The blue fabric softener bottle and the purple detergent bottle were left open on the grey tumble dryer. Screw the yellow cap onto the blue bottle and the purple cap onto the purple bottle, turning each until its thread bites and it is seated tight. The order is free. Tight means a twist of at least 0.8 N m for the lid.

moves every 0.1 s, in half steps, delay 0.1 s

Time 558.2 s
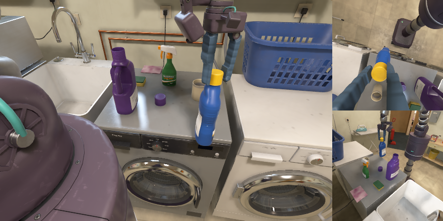C539 R531571368498600491402496480048e517456333

R510496543504592491500
R512496541504590491500
R517496538504588489500
R518496533504584491500
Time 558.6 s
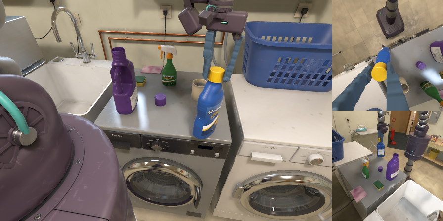C539 R534572378497600494413501549048e516457340

R516500530505578493500
R514506522505560493500
R510510512503540495500
R505510503502522498500
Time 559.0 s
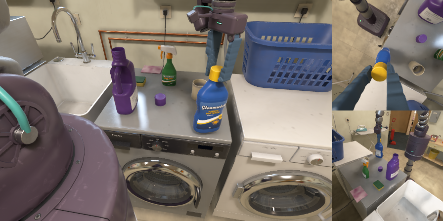C539 R538574385499600498453501588048e516460345

R500510500500508498500
R498504498
R497498496
hold
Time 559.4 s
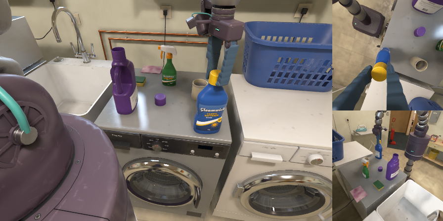C539 R539577386500600499462501592048e516462346

hold
hold
hold
R498500498502500500523
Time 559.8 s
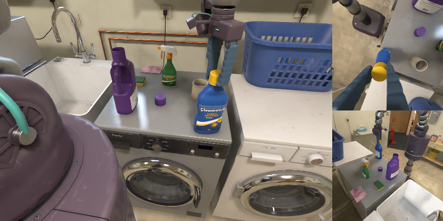C539 R539577385500600499462501592048e516462346

hold
hold
hold
R496496501
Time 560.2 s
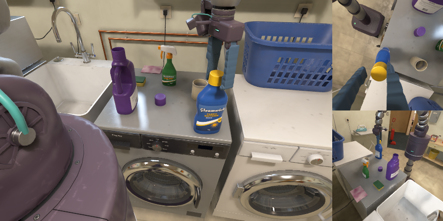C539 R539578385500600500462500592071e517462345

R495492505
R493490507
hold
hold
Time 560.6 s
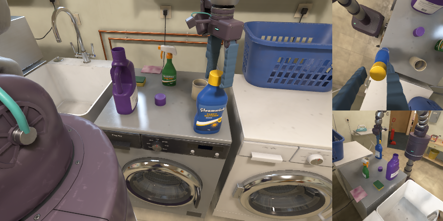C539 R538577387500600500462500592071e516462346

hold
R498482498
R498466498
R498442498
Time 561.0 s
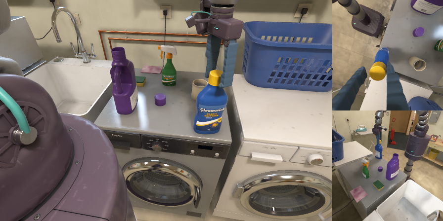C539 R538576387500600500462500592071e516461346

R498420498
R498398498
R494390499498498500500
R485406505498488500500
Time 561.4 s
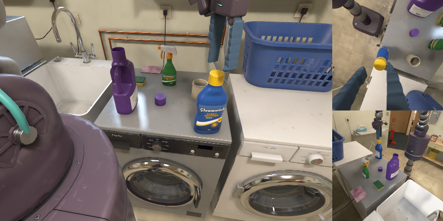C539 R539559387501600501462500592071e513451342

R474432511498476500500
R457476520498458500500
R442514527496440503503
R432544531496424503500
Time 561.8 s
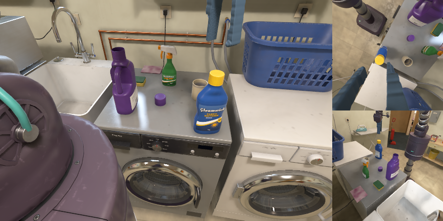C539 R534545389501600501446500584071e507443342

R431560531500418500500
R430566529502416502500
R430566527500414502500
R436564528500414502500
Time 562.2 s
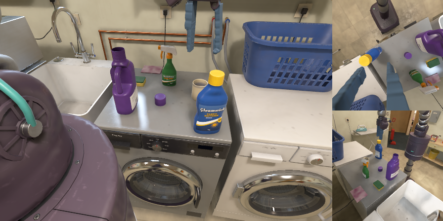C539 R519558397501600499408501538074e502449350

R440564525502414502500
R444566527502416502503
R447566524502416502500
R450568526502416502500
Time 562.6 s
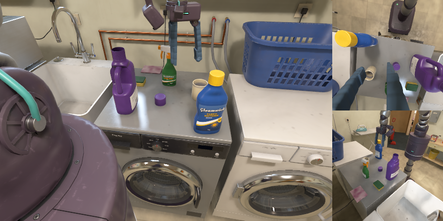C539 R507573403501600499403500474075e495458360

R454566529502414502500
R459566530502416502500
R463568531502416502500
R467568532502422502500
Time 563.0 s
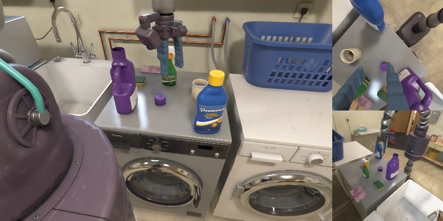C539 R497588410500600498438499421077e489469369

R473572531504432499503
R482578526504450499500
R488582514504468499500
R495578507504484497500
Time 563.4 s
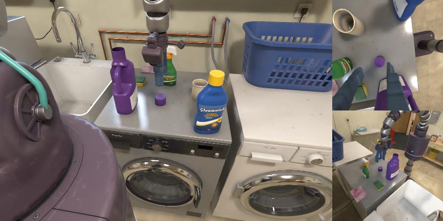C539 R491605417499600498485498401080e482483379

R500566500e486558511
R502546500506500499500
R502530498
R499512496
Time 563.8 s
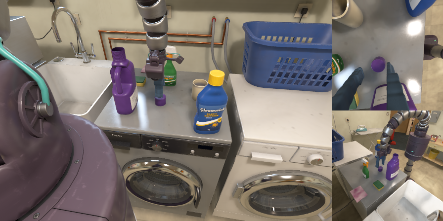C539 R490620418500600499492499400080e479496382

hold
R500496498
hold
hold
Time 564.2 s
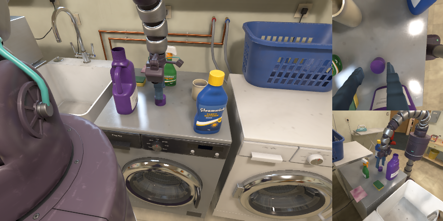C539 R490622418500600500492500400080e479497382

hold
R500504498
R498514498
R498528498
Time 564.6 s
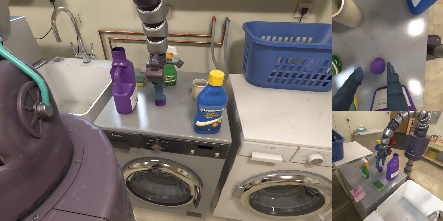C539 R491623418500600500492500400080e479498382

R500536498
R499538496
R500532498
R500522498
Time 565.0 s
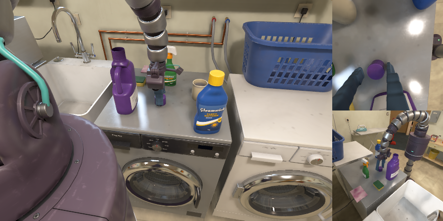C539 R490631418500600499492499400080e478504384

R500514498500500500484
R498504502
R499498508
R501496506502500500500
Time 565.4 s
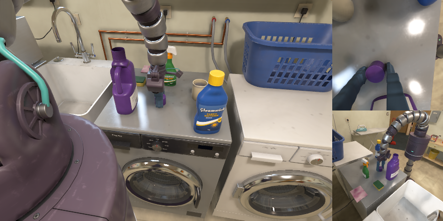C539 R490634418500600499492499400064e478508386

hold
hold
R500498500500500500460
R500498500500500500460
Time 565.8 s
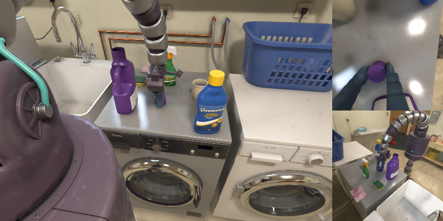C539 R490634419500600500492500400064e478508386

R500496498502500500460
R500496498502500500490
R500496498500500500490
R499498496498500500490
